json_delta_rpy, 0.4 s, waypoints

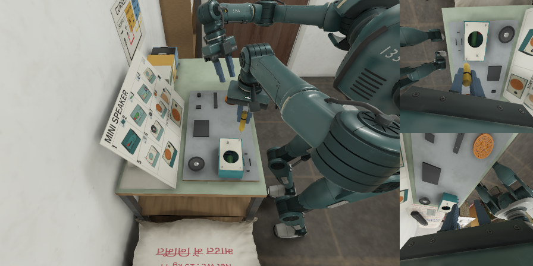R 457 -133 1021, -31 39 -87, -77 -64 -1, 37. L 413 52 1002, 0 -1 -100, 97 -24 1, 16. Base. Camera 517 496 1489, 5 -62 -78, -100 -4 -3

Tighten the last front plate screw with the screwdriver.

{"right": {"position": {"x": 0.4, "y": 0.0, "z": -0.3}, "rotation": {"roll": 0.0, "pitch": -0.2, "yaw": 0.1}}, "left": {"position": {"x": 0.2, "y": 0.9, "z": -6.8}, "rotation": {"roll": 0.0, "pitch": -0.5, "yaw": -24.3}, "grip": 0.00}, "base": {"forward": -0.5, "left": 0.0, "turn_left": 0.0}}
